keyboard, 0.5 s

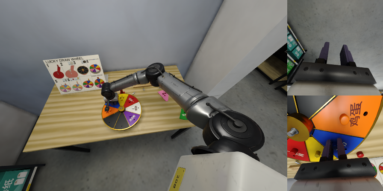R -237 669 372, -2 100 1, -99 -2 -12, 15. L -351 549 -232, 0 100 0, 100 0 -6, 34. Base. Head -56 57. Camera 737, 0 83 55, 100 0 0

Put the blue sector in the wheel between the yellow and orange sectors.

R> a2 f2 w2 l1 z19
